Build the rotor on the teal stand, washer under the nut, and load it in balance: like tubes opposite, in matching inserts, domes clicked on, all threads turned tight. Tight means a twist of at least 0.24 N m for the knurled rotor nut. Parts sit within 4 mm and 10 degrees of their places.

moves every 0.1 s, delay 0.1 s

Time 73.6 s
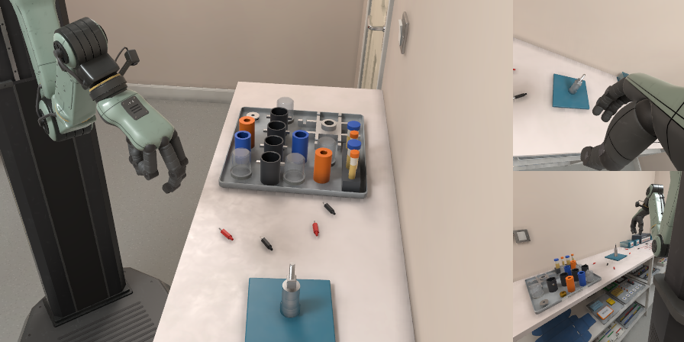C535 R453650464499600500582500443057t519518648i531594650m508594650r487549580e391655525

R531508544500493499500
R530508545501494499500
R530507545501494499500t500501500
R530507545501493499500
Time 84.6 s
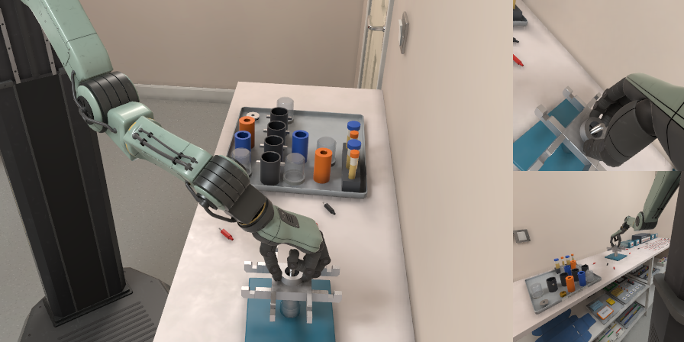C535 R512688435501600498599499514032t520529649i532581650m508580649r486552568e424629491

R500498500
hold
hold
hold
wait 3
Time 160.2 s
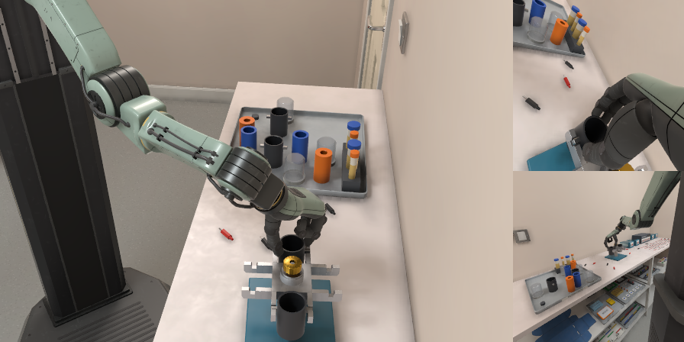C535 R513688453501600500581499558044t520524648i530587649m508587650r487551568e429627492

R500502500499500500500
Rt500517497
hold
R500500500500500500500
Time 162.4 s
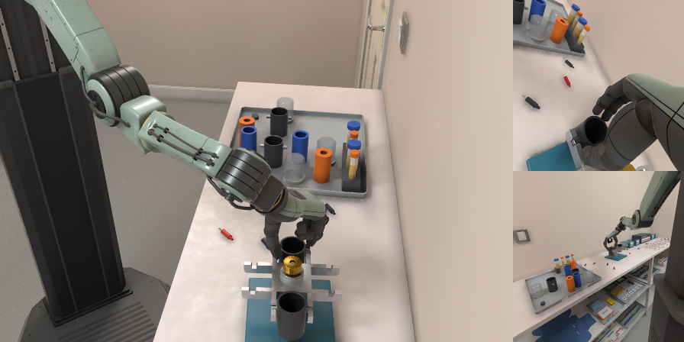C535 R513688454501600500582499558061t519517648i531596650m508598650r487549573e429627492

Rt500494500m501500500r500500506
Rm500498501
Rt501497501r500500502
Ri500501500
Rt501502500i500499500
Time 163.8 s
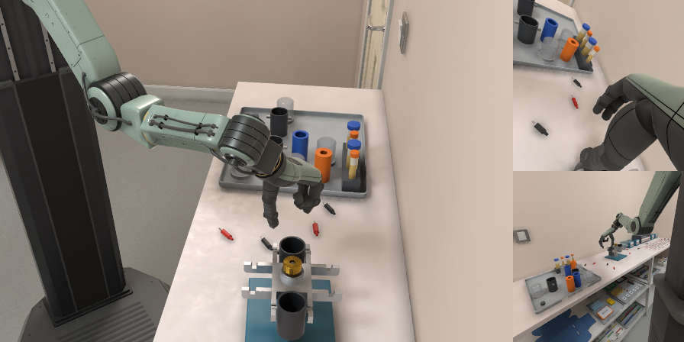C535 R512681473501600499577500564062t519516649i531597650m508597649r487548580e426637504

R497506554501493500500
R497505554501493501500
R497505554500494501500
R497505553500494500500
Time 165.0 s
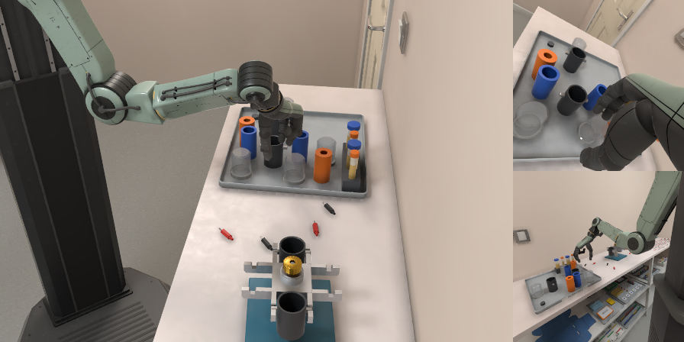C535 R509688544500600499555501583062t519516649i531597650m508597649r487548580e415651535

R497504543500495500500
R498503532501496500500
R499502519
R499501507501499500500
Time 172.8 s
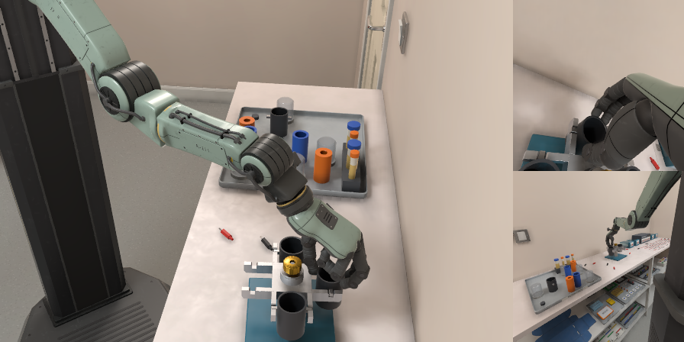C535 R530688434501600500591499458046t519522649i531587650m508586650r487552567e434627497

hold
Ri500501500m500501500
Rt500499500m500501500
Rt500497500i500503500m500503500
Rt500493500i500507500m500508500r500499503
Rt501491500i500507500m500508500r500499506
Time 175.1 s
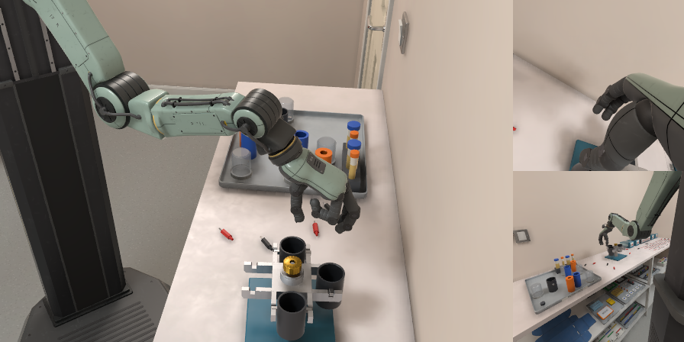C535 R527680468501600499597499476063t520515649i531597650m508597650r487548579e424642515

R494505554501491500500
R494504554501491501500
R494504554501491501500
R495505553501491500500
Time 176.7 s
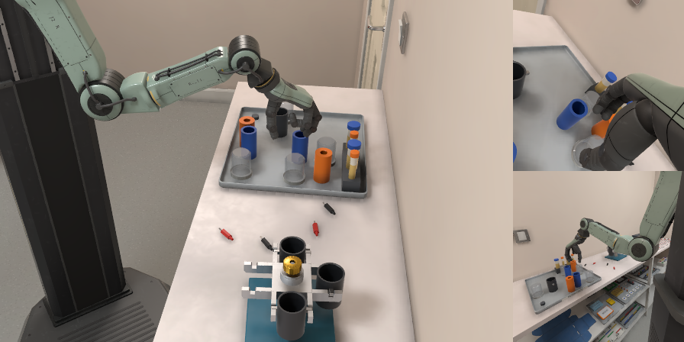C535 R518687559500600500596500528063t520515649i531597650m508597650r487548579e408654544

R494503552500492500500
R494504552501492500500
R494504553501491500500
R495503551501491500500
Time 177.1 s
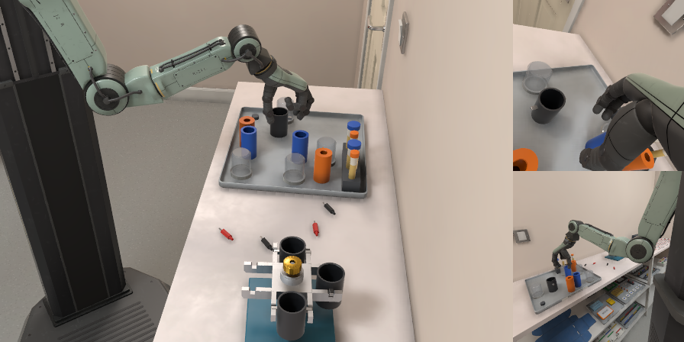C535 R516689583500600499592500540063t520515649i531597650m508597650r487548579e408653550

R495503548501492500500
R496502539501494500500
R497502527501496500500
R498501513501498500500
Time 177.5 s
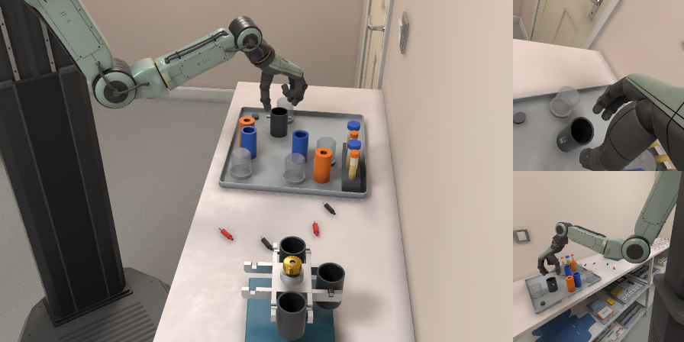C535 R514690602500600499587500550063t520515649i531597650m508597650r487548579e411652555

hold
hold
hold
hold
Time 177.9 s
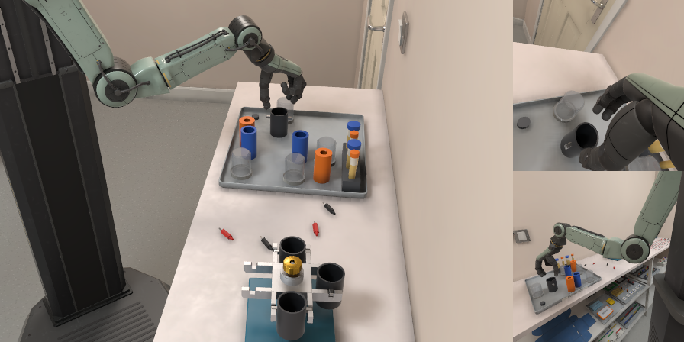C535 R514690604500600500586500551063t520515649i531597650m508597650r487548579e411652556

hold
R500508500500499500500
R500516500
R500519500
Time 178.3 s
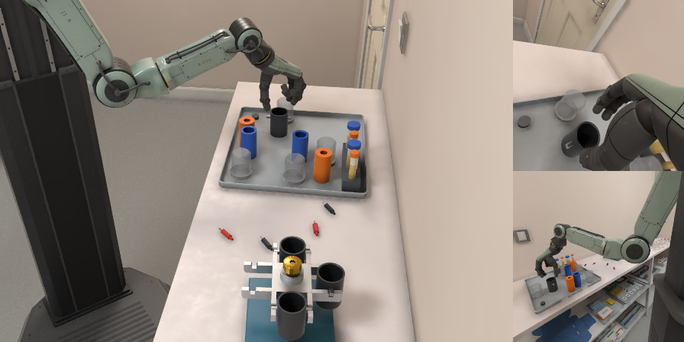C535 R514694604500600500586500551063t520515649i531597650m508597650r487548579e411652556

R500517500
R500510500
R500503500
hold
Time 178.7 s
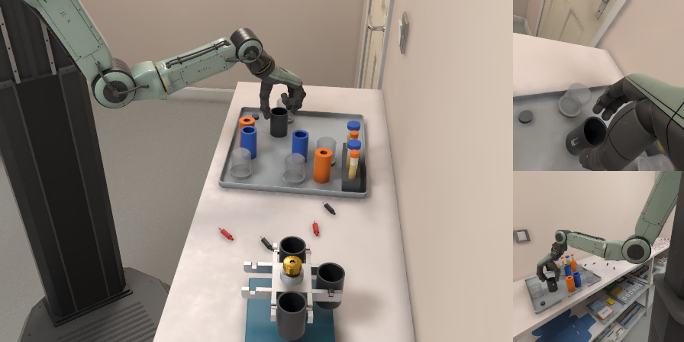C535 R514698604500600500586500551063t520515649i531597650m508597650r487548579e410652556

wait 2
Rt500502500i500498500m500498500
Rt500505500i500495500m500495500
Rm500495500
Rt500505500i500495500m500495500
Rt500504500i500495500m500495500
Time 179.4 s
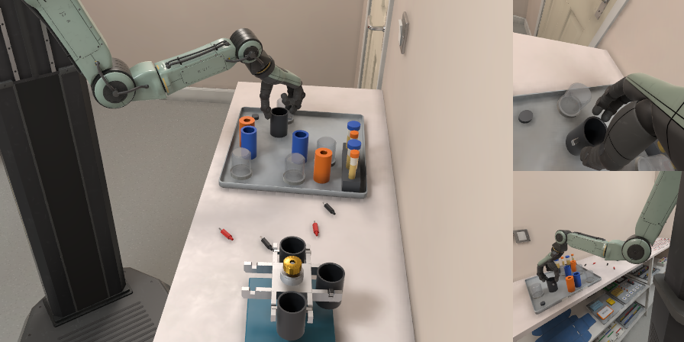C535 R514698604500600500586500551055t520519649i531593650m508592650r487548579e410652556

Rt499504500i500495500m500495500
Rt499504500i500495500m500495500
Rt500499500i500495500m500500499
Rt500504499i499499499m500498499
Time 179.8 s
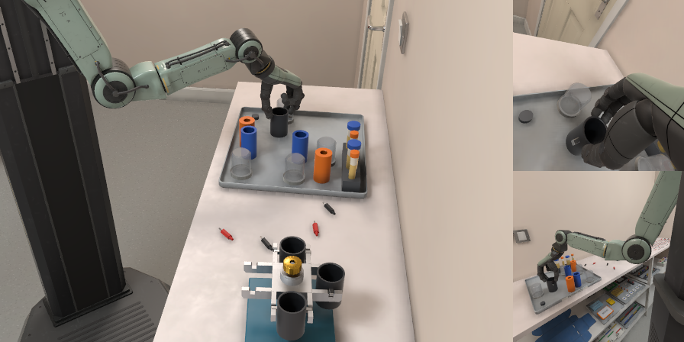C535 R514698604500600500586500551047t519522649i531587650m508588650r487548579e410652556

Rt501511498i499497499m500495498r500501498
Rt502519497i499494499m500492498r500500496
Ri499492499m500491498
R499498499t501518497i499491499r500500497
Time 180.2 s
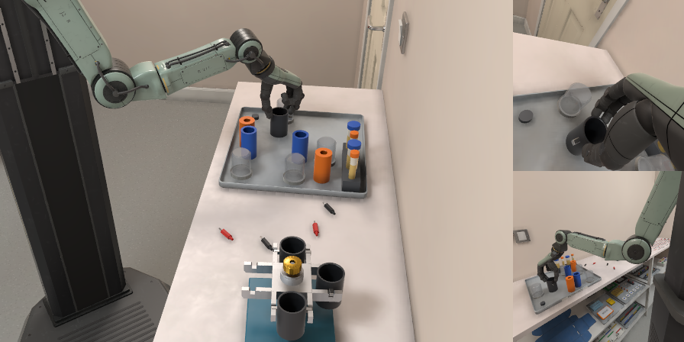C535 R514698604500600500586500551045t520523648i531587650m508587649r487549577e410652556

R499488497m500490498r500500497
R500476494500502500500i499491498r500500497
R499467482500505500500r500501497
R497464469500508500500r500501497
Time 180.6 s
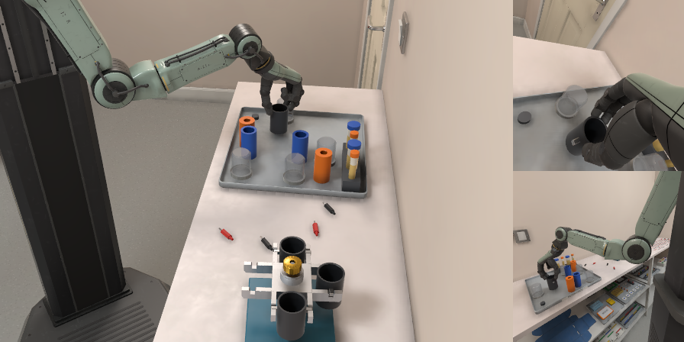C535 R514691602500600500587500549044t520523649i531586650m508587650r487548573e410652555

R495469458500510500500
R495476452500512500500r500501497
R495483448499513501500
R494488447499514501500
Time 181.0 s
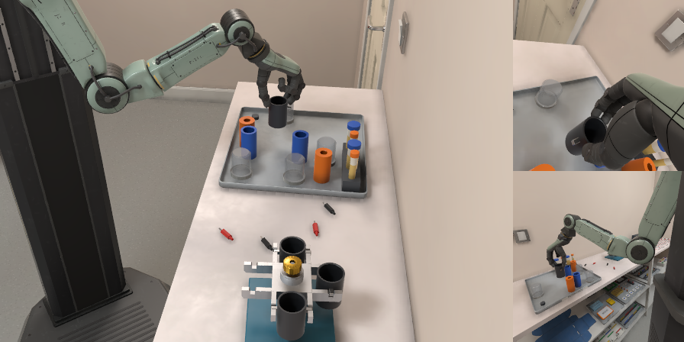C535 R512680586501600501593499537044t520523649i531586650m508587650r487550570e407654551

R494491446499514500500r500502499
R494493445499514500500
R495493445500514501500
R495494445500514501500
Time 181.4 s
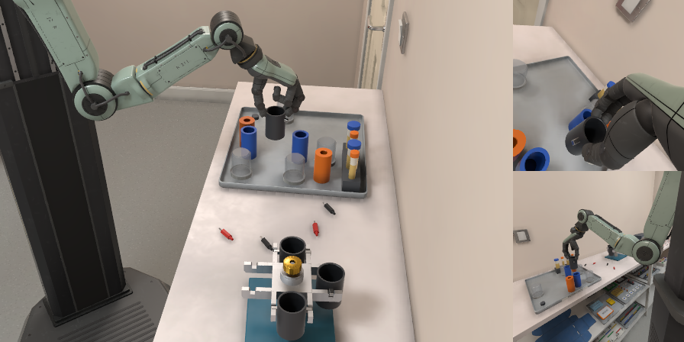C535 R509675562501600500599499517044t520523649i531586650m508587650r487552568e402655546

R495494445499514500500
R494494445499514500500
R494493445499514500500
R494493445499514501500
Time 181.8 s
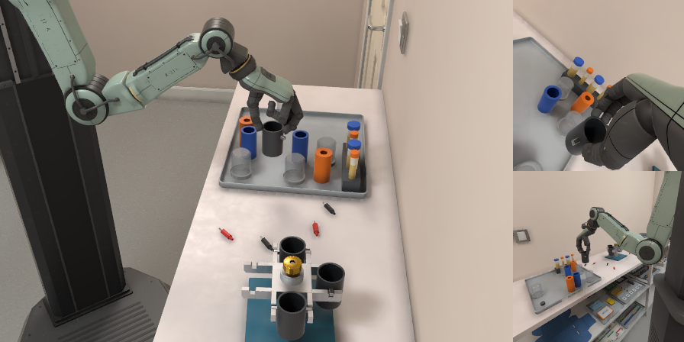C535 R506672536501600501600500494044t520523649i531586650m508587650r487552568e400656541

R494493445499514501500
R495493445499514500500
R495493446499514500500
R494493446499514500500
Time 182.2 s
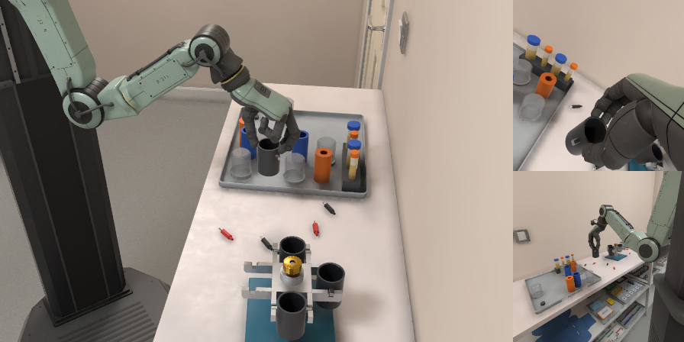C535 R503669512500600501596500473044t520523649i531586650m508587650r487552568e401655536

R494493445499514500500
R495493445499514500500
R495493446499514500500
R495493446499514501500
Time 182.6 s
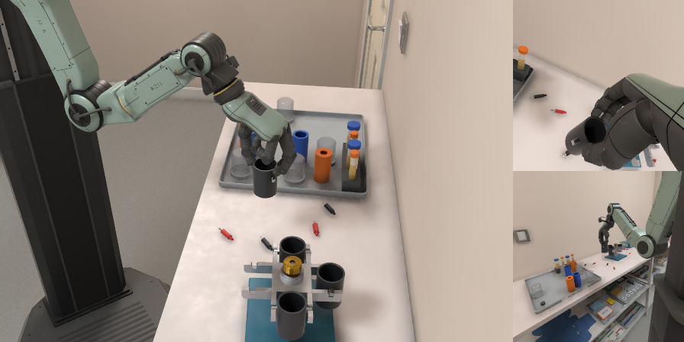C535 R500667491500600501590500456044t520523649i531586650m508587650r487552568e404654531

R494493446499514501500
R494493446499514500500
R494493446499514500500
R494493446499514500500
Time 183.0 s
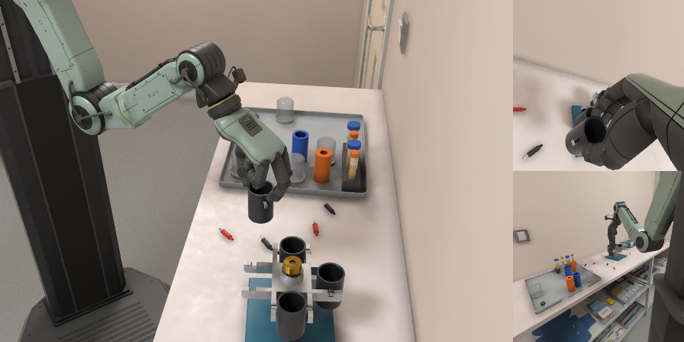C535 R497664464500600501576501436044t520523649i531586650m508587650r487552568e411650520

R495493448499514500500
R495493451499513500500
R496494461499510500500
R497496473499507500500
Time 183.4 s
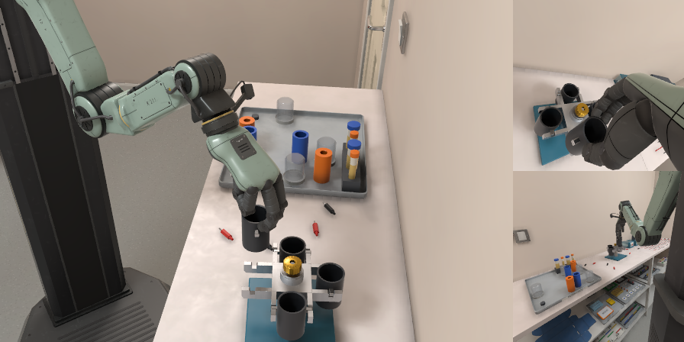C535 R494661442500600501562501422044t520523649i531586650m508587650r487552568e415645510

R499497486499504500500
hold
hold
R500500501
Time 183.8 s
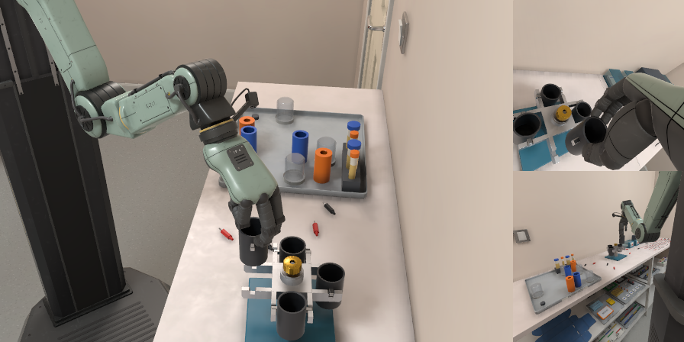C535 R494660436500600500558500419044t520523649i531586650m508587650r487552568e416644509

R500501500
R500508500499501500500
R500516501498501500500
R500523501
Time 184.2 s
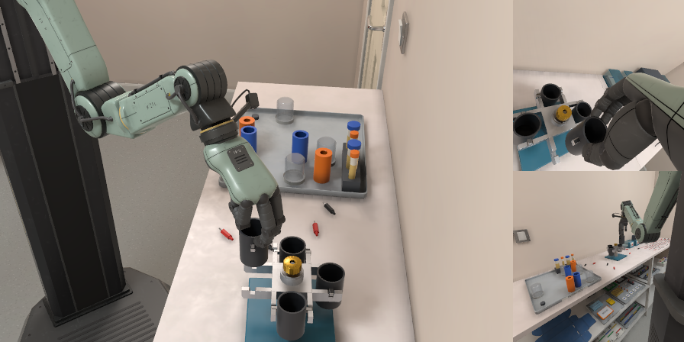C535 R494663436500600499557499418044t520523649i531586650m508587650r487552568e415645510

R500527501499500500500
R500527500
R500525500
R500523499
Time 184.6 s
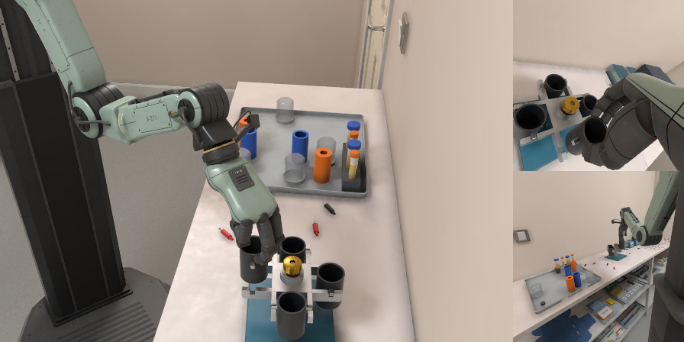C535 R494674437499600498557499418044t520523649i531586650m508587650r487552568e412647513

R500524500
R499520501
R500515500
R500513500
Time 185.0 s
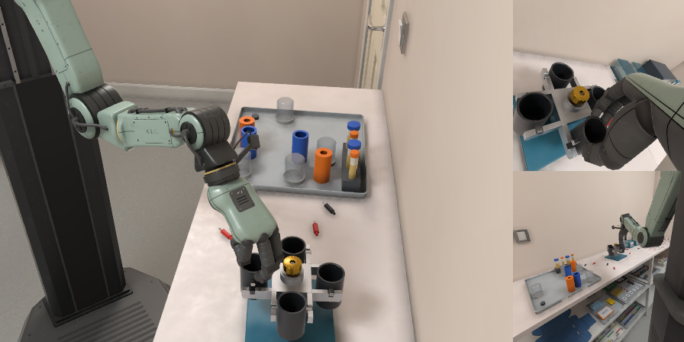C535 R494684437499600498557499418044t520523649i531586650m508587650r487552568e410648515

R500511500
R499507500
R500502500m499490497
hold
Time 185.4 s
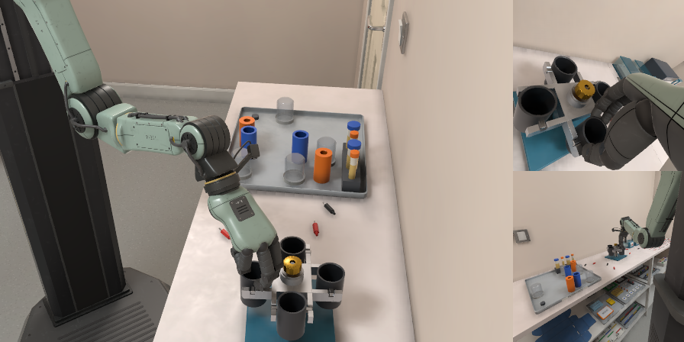C535 R494688436499600498557499418044t520523649i531586650m508586650r487552568e410648515

hold
R500500500
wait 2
R500500500
Rt501515498i499493499m500492497
R500501500t501506499i500497500m500496499
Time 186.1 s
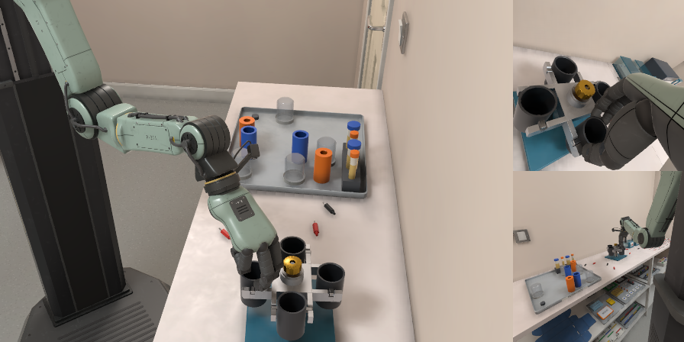C535 R494688436499600498557499418044t519523649i531586650m507586650r487552568e410648515

Rt500499500i500501500m500501500
hold
Rt500499500i500501500m500501500
R500502500t500499500
Rt500498500i500502500m500502500
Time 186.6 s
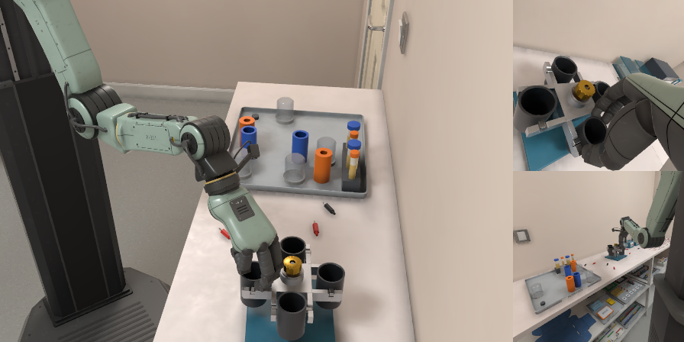C535 R494688436499600498557499418048t519521648i531588650m507588650r487552568e410648515

Rt500494500i500506500m500507500r500499502
Rt500492500i500507500m500508500r500497507
Rt500492500m501505500r500497508
Rt500499500i500505500r500498508
Rt500502500
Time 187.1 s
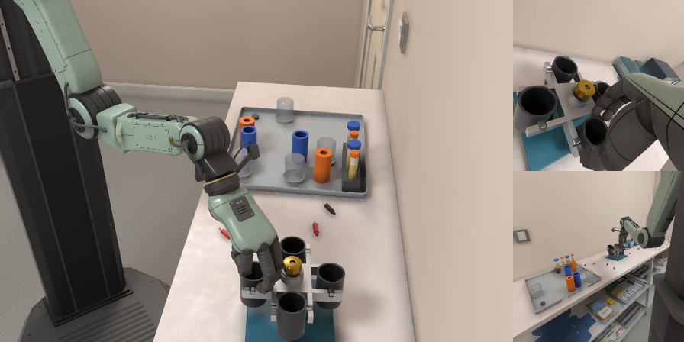C535 R494688436500600498557498418062t519514648i531594650m508596650r487549575e410649515

Ri500503500r500500503
Ri500502500
R500500500r500500501
hold
R500499500
R500491500
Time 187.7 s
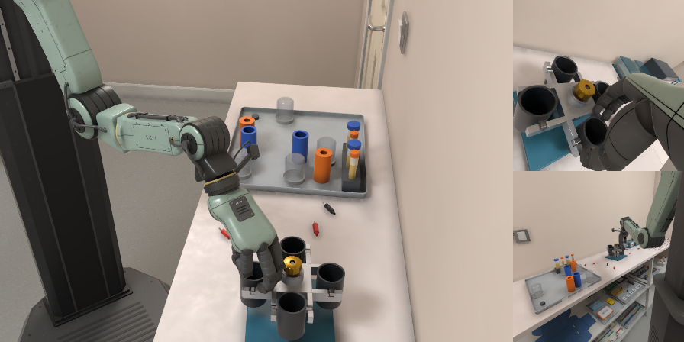C535 R494688436500600498557498418061t519516648i531597650m508596650r487549579e410649515

R500479501i500499500
R500469509500499500500
R499466519500496500500
R499474532500493501500i500499500
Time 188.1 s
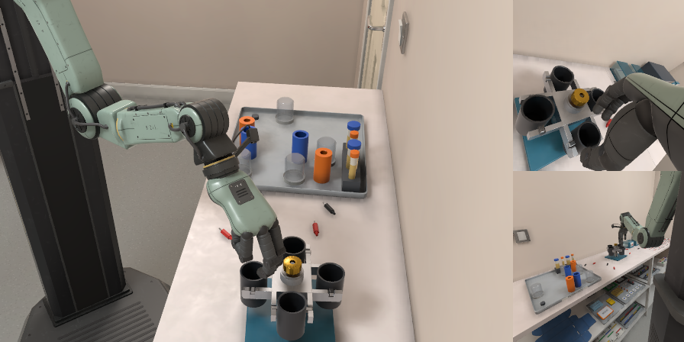C535 R494676440500600497559498420061t519516648i531596650m508596650r487549579e410648516

R499487545501491501500
R499498552501490500500
R498505553501489500500
R498507553501489501500
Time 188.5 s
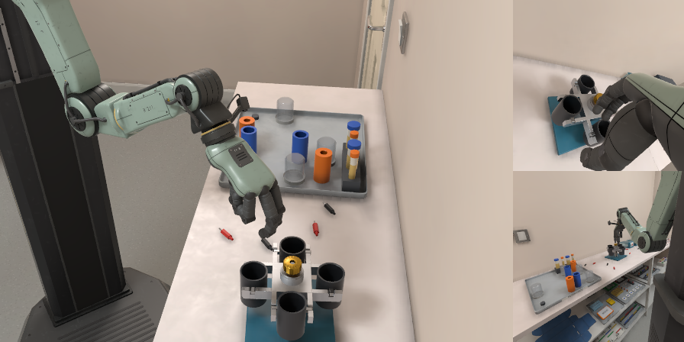C535 R494673461500600497570498429060t519516648i531596650m508596650r487549579e405653525

R498508554501489500500
R499508554501489500500
R499508554501489500500
R498507554501489500500
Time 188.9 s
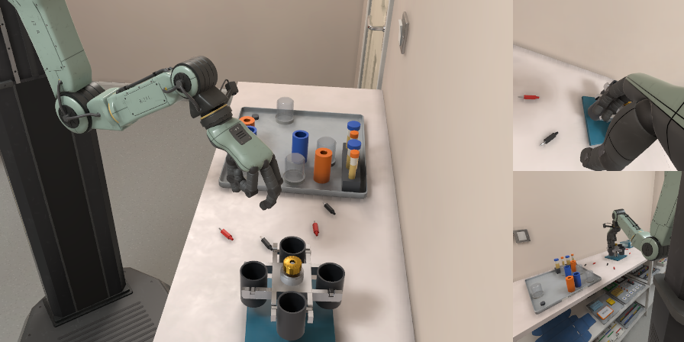C535 R493676482500600497580498440060t519516648i531596650m508596650r487549579e398655533

R498507553501489500500
R498508553501489500500
R498508553501489501500
R499507553501489501500
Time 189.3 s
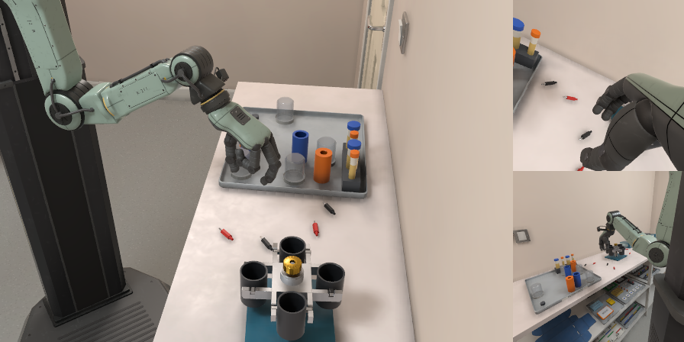C535 R493679505500600497589498454060t519516648i531596650m508596650r487549579e390657540

R499507553502489500500
R499507553502489500500
R498507553501489500500
R498507553501489500500
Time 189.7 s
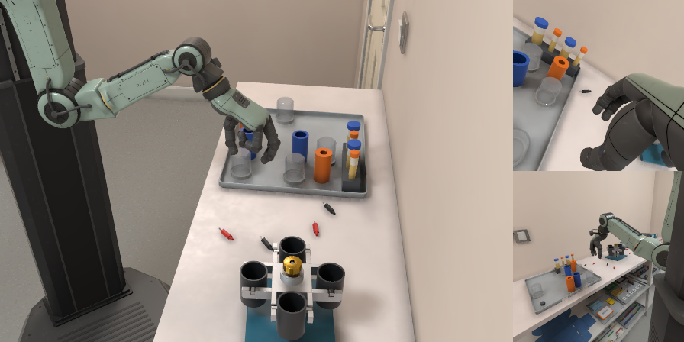C535 R492682529500600498595499469060t519516648i531596650m508596650r487549579e384658543

R499507553501489500500
R499507553501489500500
R499507553502489500500
R499507551502489500500
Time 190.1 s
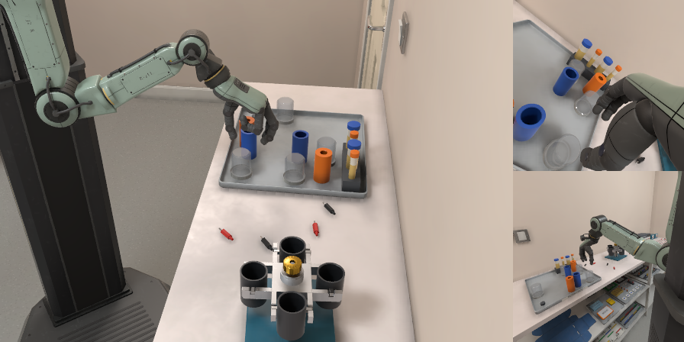C535 R492685552500600498599499485060t519516648i531596650m508596650r487549579e381658544

R499506550501489500500
R499505541501491500500
R500504530501494500500
R500503517501497500500
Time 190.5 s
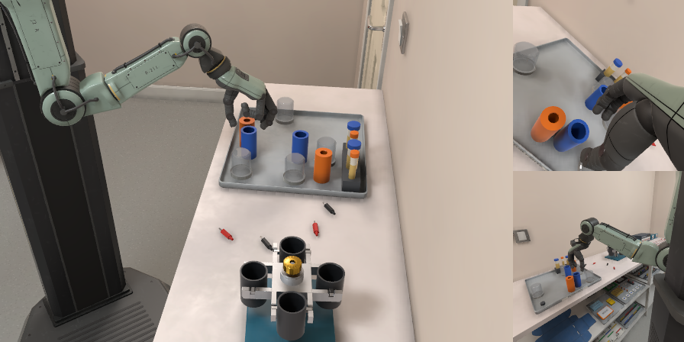C535 R492688573500600498600500500060t519516648i531596650m508596650r487549579e383658546

hold
hold
hold
R500507500501499500500t500501500i500499500m500498500
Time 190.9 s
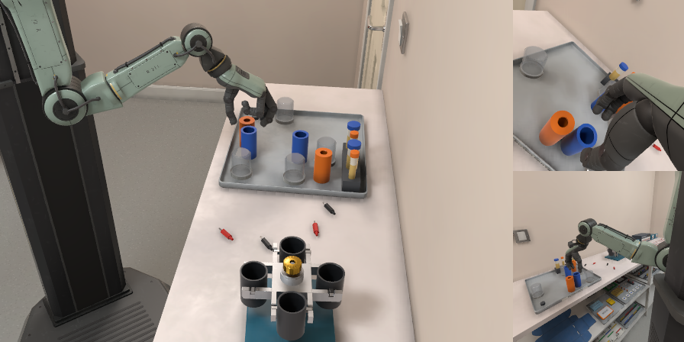C535 R492688574500600499600500501060t519516648i531596650m508596650r487549579e383658546

R501515500t500503500i500498500
R500518499501500501500t501513499i499494500m500494499r500500498
R500516500t500501500i500499500m500499500r500500501
R500510500t500498500r500500501
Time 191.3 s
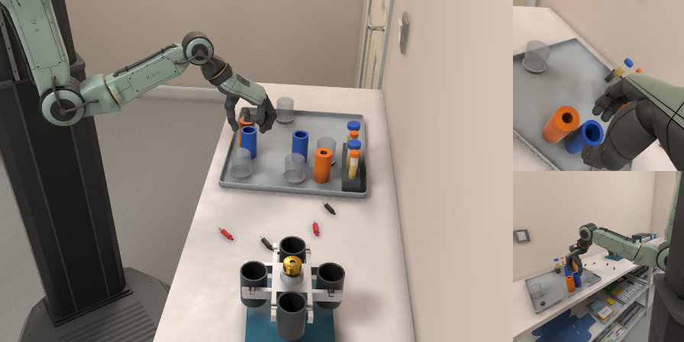C535 R492694574499600500600501502049t520524648i530592650m508592650r487549578e382658546

R500503500i500501500
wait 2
Rt500503500i500497500m500496500
Rt500505500i500495500m500495500
Ri500495500m500495500
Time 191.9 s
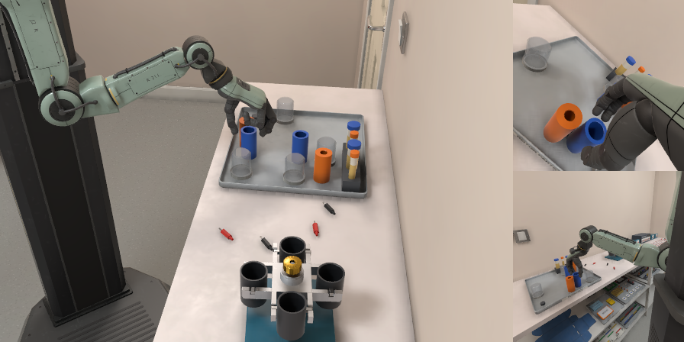C535 R492696574500600501600500502054t520519648i530592650m508592650r487549580e381658545

Rt500504500i500495500m500495500
Rt500503500i500495500m500495500
Rt500503500i500495500m500495500
Rt500503500i500495500m500495500
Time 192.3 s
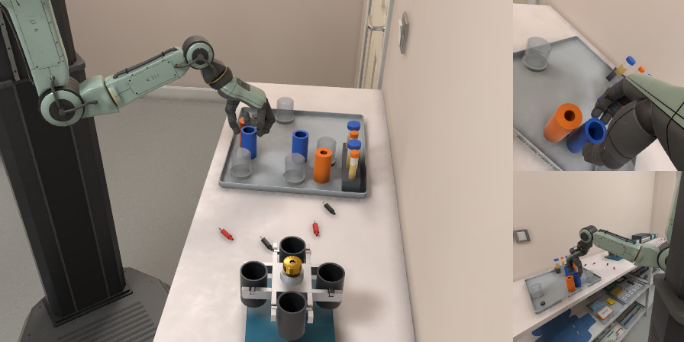C535 R492696575500600501600500502040t520525648i530585650m508584650r487549580e381658545

Rt500499500i500499500m500495500
Rt500501500i500499500m500499500
Rt501518496i499492498m499493497r500500498
Rt503533491i498484496m499487494r500500496
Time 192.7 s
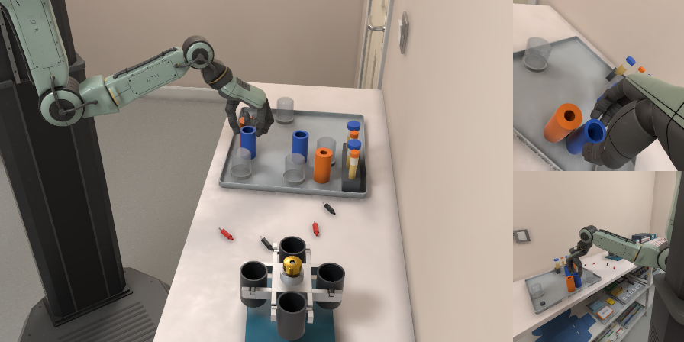C535 R492696574500600501600500502038t520525649i530583650m508581650r487549580e381658545

Rt502529492i499486496
R500493500t502531491i498484495m500485494r500500496
R500482500t502532490i498483495r500500497
R501469496500501500500t503533490r500500497
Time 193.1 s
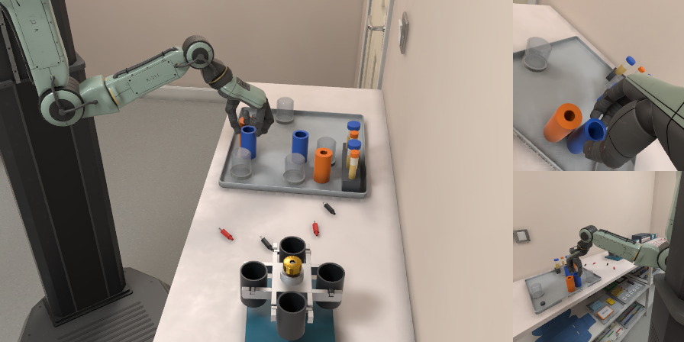C535 R492694574500600501600500502034t520528648i531581650m508581649r487549575e382658546

R501458489500502500500t503534489m499484494r500501497
R502455479500504500500t503538487i497481494m499482493r500501497
R504458468500505500500t504542484i497479493m499480492r500501497
R506464459500507501500t504544483i497478493m500479491r500501497
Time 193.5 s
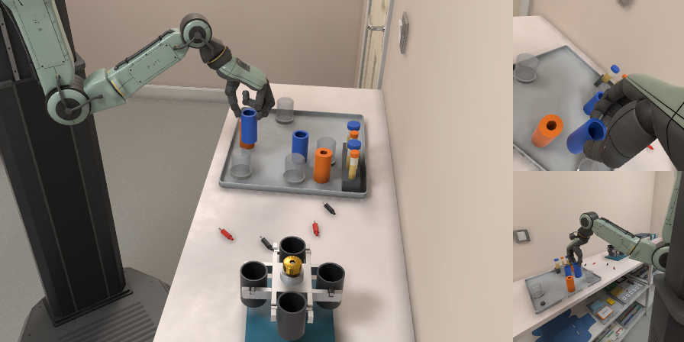C535 R492676568501600501600499497033t520528648i531581650m507580649r487550571e388658546

R506471454499508501500
R507477451499509500500i497477492r500501498
R507481449499509500500
R506485448499509501500
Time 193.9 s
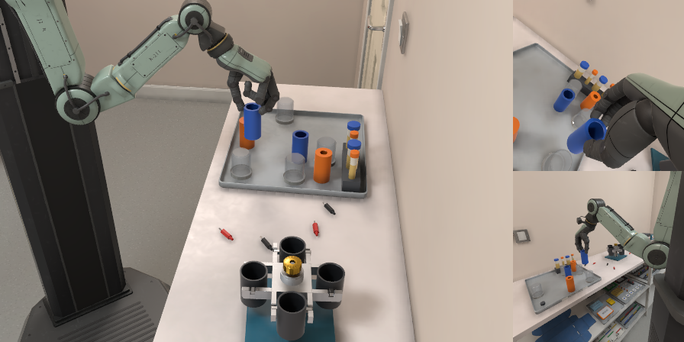C535 R495664548501600501599500485033t520529648i531581650m508581649r487551568e395657544

R507487447499510500500
R507490446499510500500
R507492446499510500500
R507494446500510500500
